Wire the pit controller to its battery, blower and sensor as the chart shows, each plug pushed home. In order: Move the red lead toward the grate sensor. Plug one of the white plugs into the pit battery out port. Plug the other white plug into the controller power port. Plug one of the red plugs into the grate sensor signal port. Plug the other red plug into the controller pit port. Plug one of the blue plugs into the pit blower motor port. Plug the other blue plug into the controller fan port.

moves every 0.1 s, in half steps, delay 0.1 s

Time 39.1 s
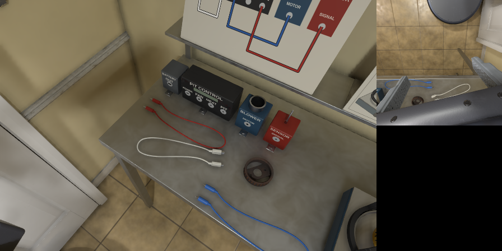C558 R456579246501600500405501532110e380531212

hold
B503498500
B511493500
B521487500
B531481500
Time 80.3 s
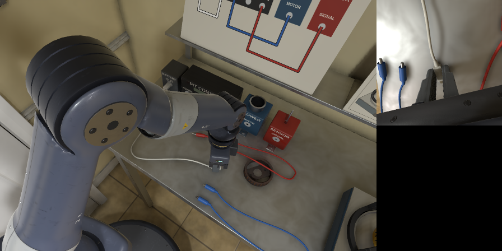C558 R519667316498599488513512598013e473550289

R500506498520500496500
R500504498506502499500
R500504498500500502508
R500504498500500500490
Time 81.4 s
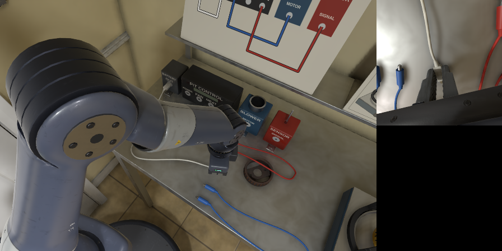C558 R519667316500600500514500599013e471547284

R472430539500466500500
R454440563500454500500
R442458580500450500500
R439478587500450502500
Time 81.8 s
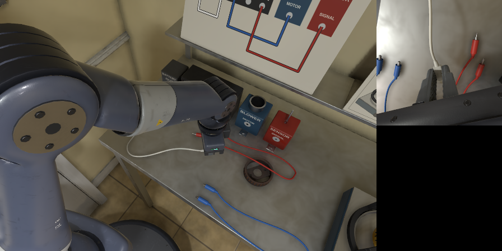C558 R512654326501600500486500599013e463543283

R435490591500448502500
R435498591502450502500
R440500595502450500500
R448504596502450500500
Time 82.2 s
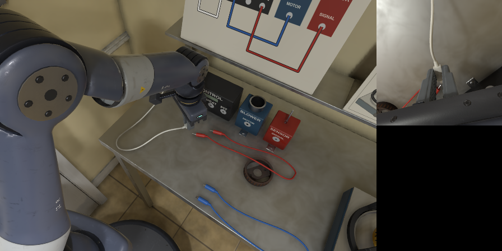C558 R498652346500600500450500587013e457544291

R464514598500450502500
R484522596502452502500
R502524578502464500500
R514522553502476500500
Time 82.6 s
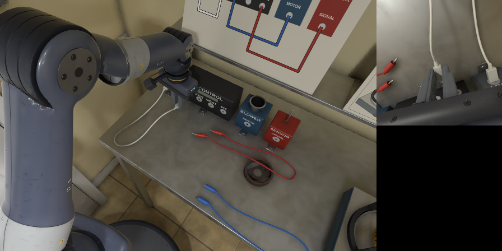C558 R492655365500600500425500566013e457551304

R513512525
hold
R502498498
R502498498500500500500
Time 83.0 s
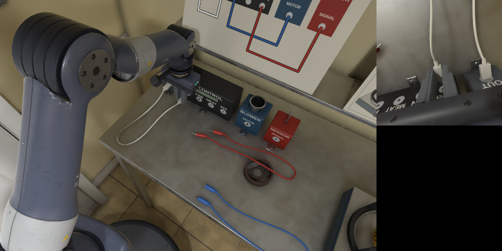C558 R494658372500600501418499558013e459556309

hold
hold
R507502507
R512504517502500498500
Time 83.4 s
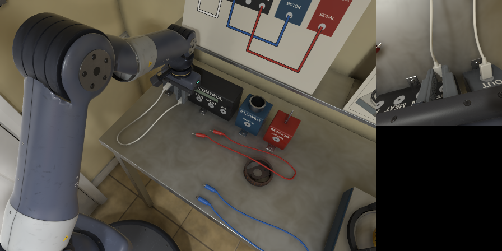C558 R494658373500600500418499558013e459556309

R514504519
R512500515
R512500515
R514500519
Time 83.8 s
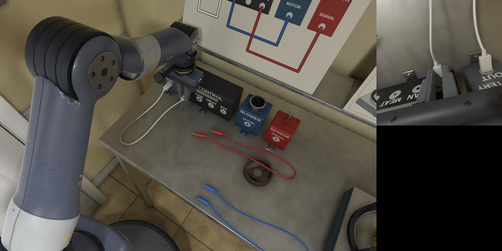C558 R496658376500600500418500557013e460559311

R512500517
hold
hold
R502502502
R497500494
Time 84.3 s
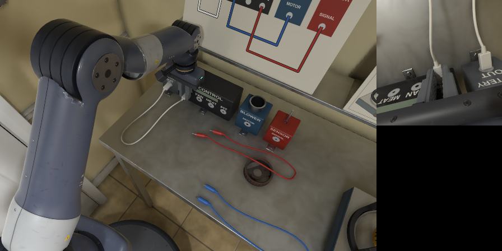C558 R497658377499600499418500557013e461561313

R495500492502500500500
hold
hold
R497500494498500500515
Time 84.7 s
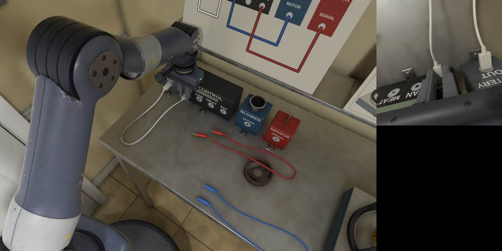C558 R497658377500600502418500557013e460559311

hold
hold
hold
hold
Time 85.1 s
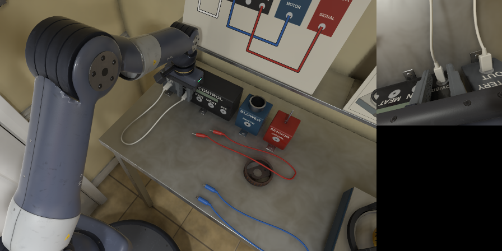C558 R497658376501600501418500557028e460559312

hold
R497476490502492500500
R494452485502480500500
R496440478504462500497
R499446474506444497500
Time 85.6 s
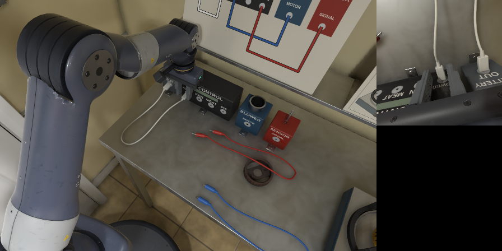C558 R496654375500600502414500551028e459556309

R506454463508432497500
R514464456508432499500
R521480450508432501500
R525494447508430501500
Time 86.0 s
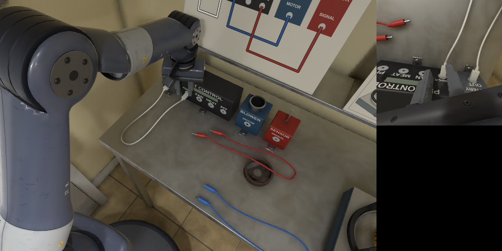C558 R497644367500600507400500508025e457549300

R527504447508430501500
R529510449508432501500
R529516451508430503500
R529518451506430503500
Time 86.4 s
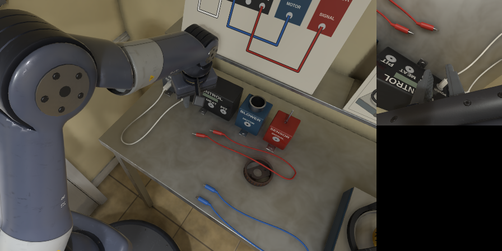C558 R503644356494599511409500458025e460546293

R527522451507430505500
R521526454505432506500
R516534462505434506500
R509542471505438506500
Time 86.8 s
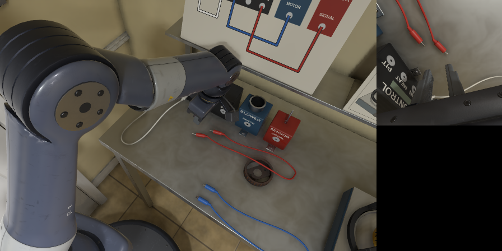C558 R508649346485598510443500418025e466548291

R500542482502452504500
R495532492500468502500
R496518498500484502500
hold
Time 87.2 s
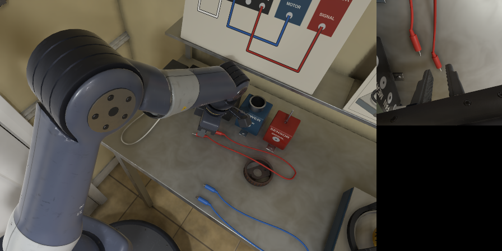C558 R509658342478597505476500403025e471552293

hold
hold
R498518500
R498536504
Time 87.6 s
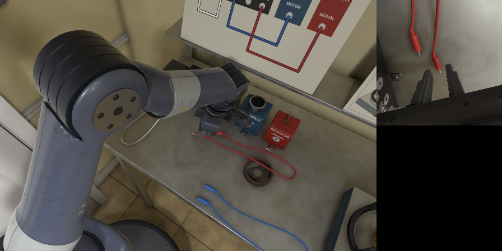C558 R509659342478597505477500403025e472553294

R498538504
R498530502
R498516498
hold
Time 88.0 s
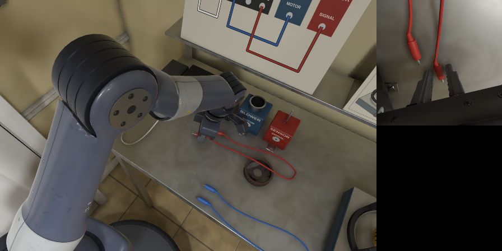C558 R509667343478597505477500403025e474556296

hold
R500498498500500498475
hold
hold
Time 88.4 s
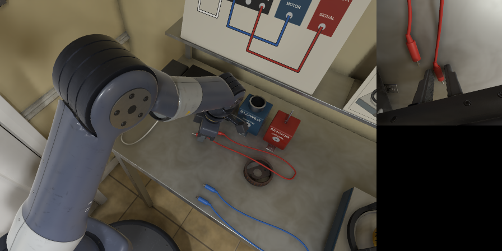C558 R509667343478598505477500403017e474556297

hold
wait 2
R504472496
R511446493500506500500
R524436483500530500500
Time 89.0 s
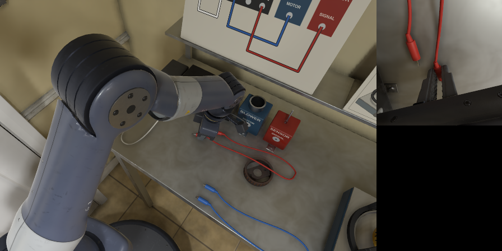C558 R509665343478598505477500403011e474555296

R537444474500554500500
R551460465500566500500
R556476462500570500500
R560486460500572500500
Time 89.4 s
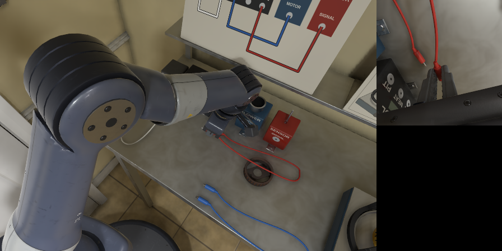C558 R517653338481598512446500416011e472550288

R562492459500572500500
R560496460500570500500
R560498460500570498500
R562500461498570498500
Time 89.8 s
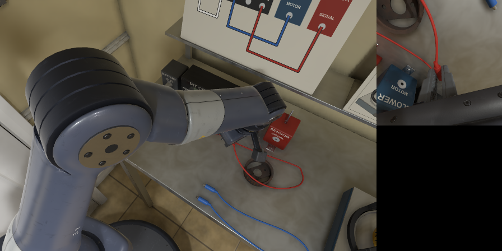C558 R530652329490597520410500456011e475549282

R565502463498572500500
R565506471500570500500
R566510479500570500500
R564516497500570500500
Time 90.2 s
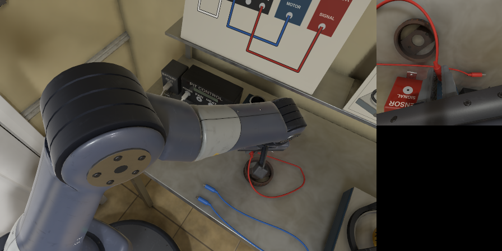C558 R544652321501597522400500507011e479550278

R560520514500566498500
R543520524498550498500
R527518523500534500500
R512510515500516500500
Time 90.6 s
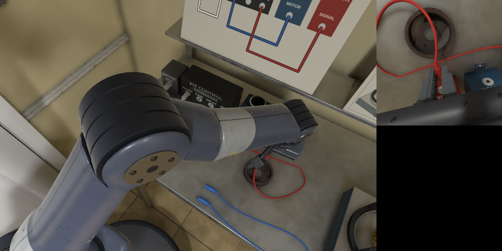C558 R557656323511598519414500551011e485556281

hold
hold
hold
R505502510502500498500
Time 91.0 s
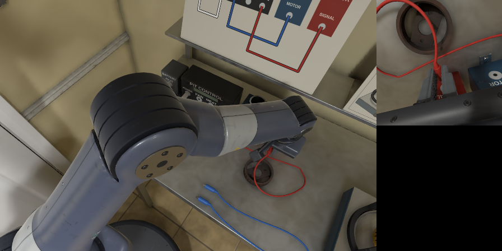C558 R558658325513598518418500557011e486558283

R512504517504500498500
R512502519
R510500515
R510500515
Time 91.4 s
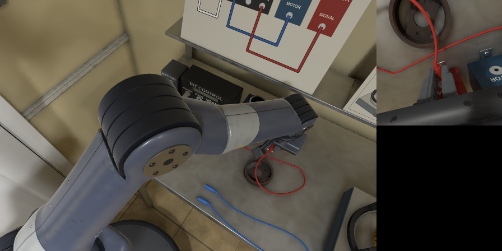C558 R561658328513597519418500557011e487559284

R510500515
R512500519
R512500521
R512500519
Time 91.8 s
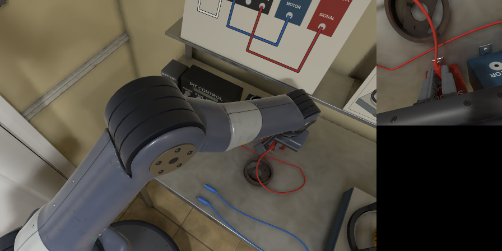C558 R562658330513597518418500557011e489562285

hold
hold
R502500504
R496500496502500498500
R495500494
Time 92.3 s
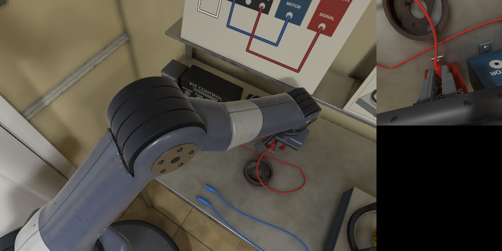C558 R562658331513597518418500557011e489562286

hold
hold
R496500496498500500515
hold
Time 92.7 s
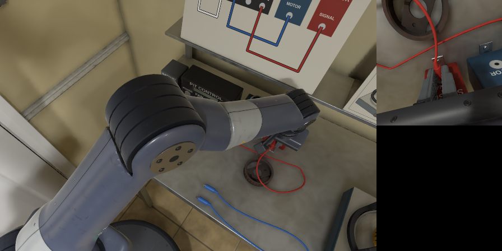C558 R562658331514597519418500557011e489561285

hold
R498498498
hold
hold
R493472495500490500492
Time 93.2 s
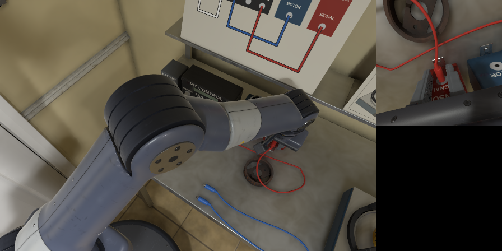C558 R562658330513597518418501557026e488561285

R485446490498478500500
R471434489494458499500
R459440496490440497500
R444454506490430497500
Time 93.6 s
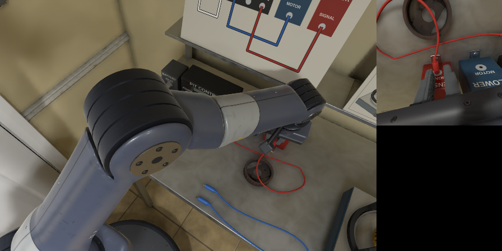C558 R557648329510598518407503537018e485557283

R431474515491426495500
R428492522491426493500
R426504526491426493500
R428514526493428491500
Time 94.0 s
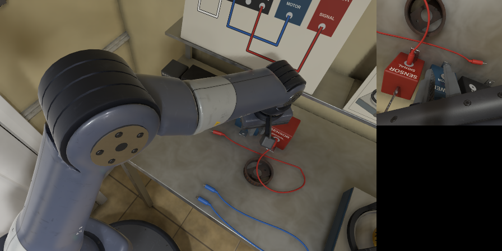C558 R543643333506599514402508483018e477551283

R428518526495428490500
R430520527497428490500
R432526527497428490500
R440534526499430488500
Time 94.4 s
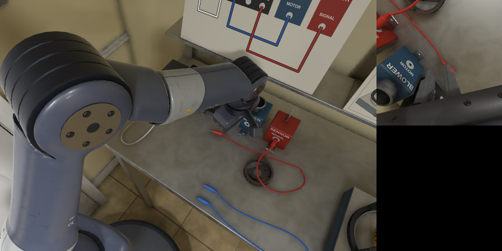C558 R528648339505599513426513434018e470547286

R452544525501434490500
R470546517503448492500
R487540509502466496500
R496522504502484498500
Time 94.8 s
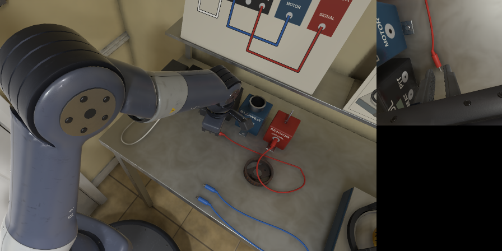C558 R520656343506599516459517410018e467548289

hold
hold
R500498498500500500500
R502500498
R512516501
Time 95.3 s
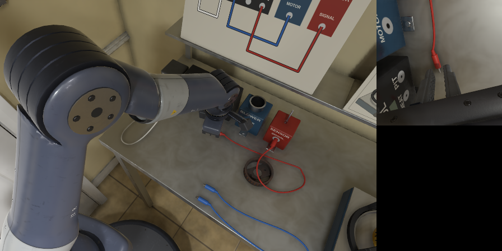C558 R520659344506598517466518408018e468549290

R521532504500502500500
R517538504
R508532503
R502518502
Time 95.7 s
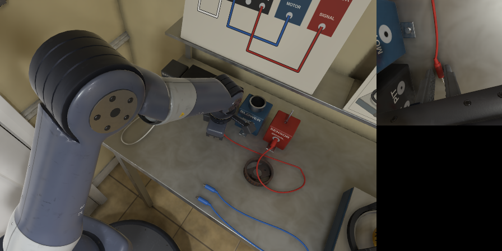C558 R523665345506599516466517408018e472552293

R500506500500500500492
hold
R498502498
R495502492497498510500
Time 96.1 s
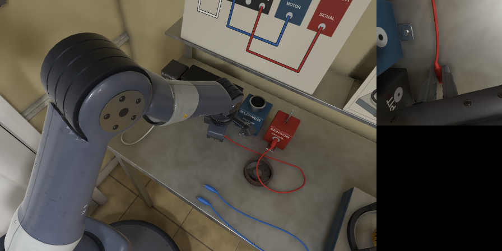C558 R523667345506599516465517408012e473554294

R492500485494498521500
R492500479493498525500
R492500477493498525504
R492500479493498525500
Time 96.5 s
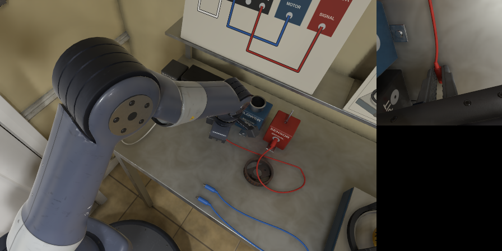C558 R522667343496599514465512407012e476555294

R492498481492500523500
R495496488495500513500
hold
hold
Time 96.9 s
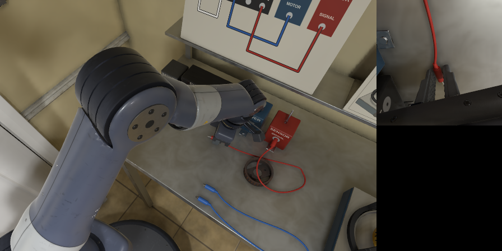C558 R521667339480598508465501406016e480559294

R498500498500500502484
hold
R500498498
hold
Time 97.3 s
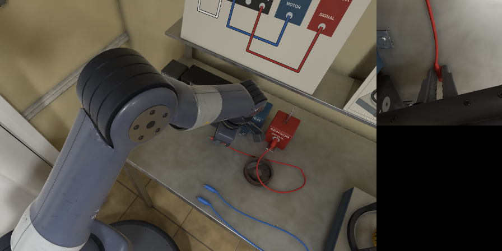C558 R521667339478597508465500406011e480559294

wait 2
R496472500500502498500
R494446503500510498500
R492444503500534500500
R490462503500560502500
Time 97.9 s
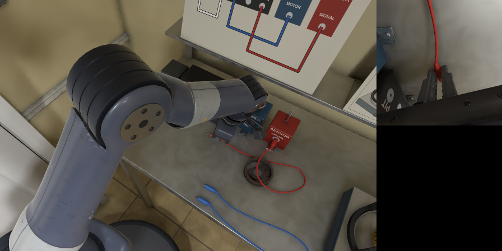C558 R520661339480598509462501408011e478556292

R490474505500572502500
R491480507500574500500
R491486513498574500500
R494490517500574500500
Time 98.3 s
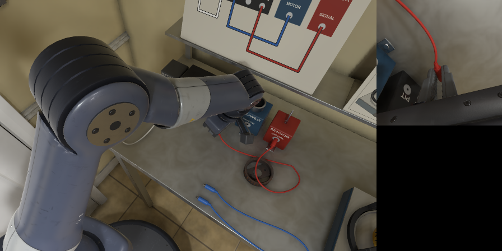C558 R518655341486597518423500437011e472550288

R498498518500574500500
R500502518500576500500
R504506518500574500500
R504506518500574500500
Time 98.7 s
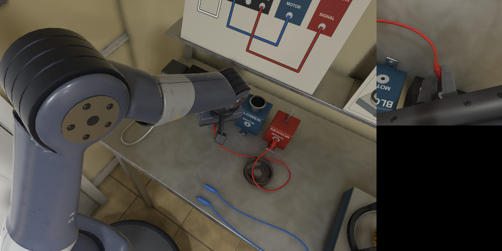C558 R518654345497597523401500488011e468547288

R508508517500574500500
R508508517500570500500
R510508515500554500500
R509508513500540500500
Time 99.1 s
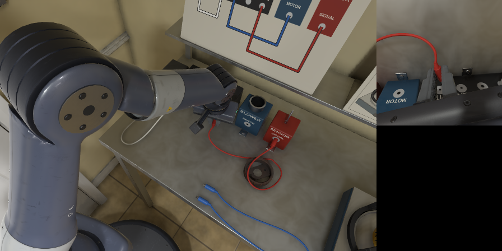C558 R519656349509597521409500541011e466548291

R505506508500522500500
hold
hold
hold
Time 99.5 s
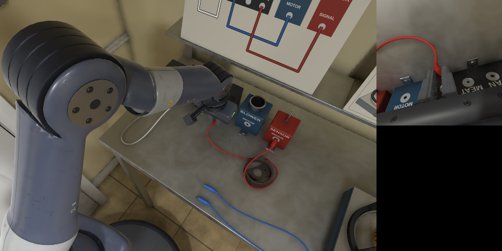C558 R521658351513597519418500557011e467549293

R507502507502500498500
R514504517
R514504519
R512500517
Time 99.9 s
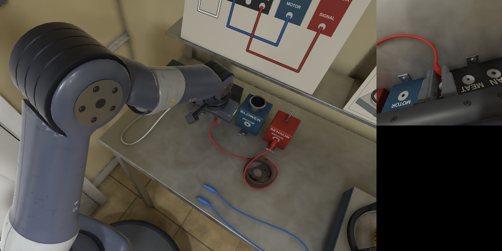C558 R523658353514597520418500557011e467550294

R510498515
R510498515
R512500519
R514500521
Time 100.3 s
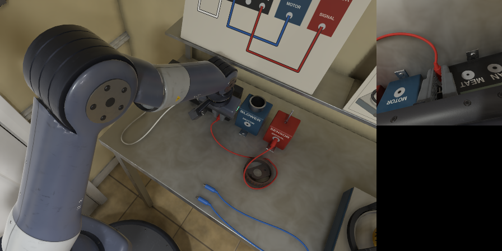C558 R524658356513597519418500557011e469552296

hold
hold
R502500504
R498500496
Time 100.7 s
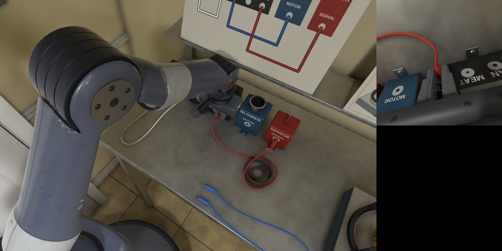C558 R525658357513597518418500557011e470553297

R495498494502500500500
R495498494
hold
hold
R495498494498500500515
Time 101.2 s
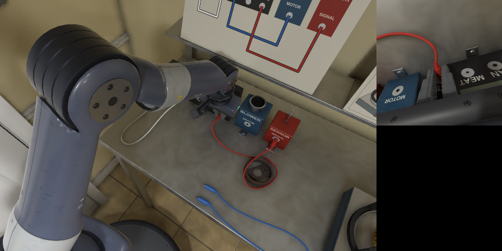C558 R525658357514597520418500557011e469552296

hold
hold
R500498498
hold
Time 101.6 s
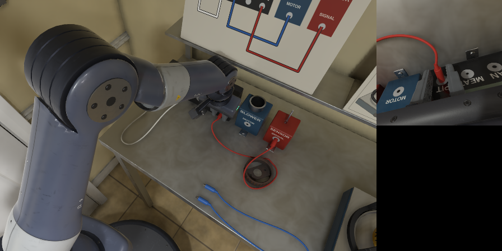C558 R525658356514597519418500557026e469552296

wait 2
R495470488502490500500
R489442475502478500500
R483428452500456500500
R481434430498434500500
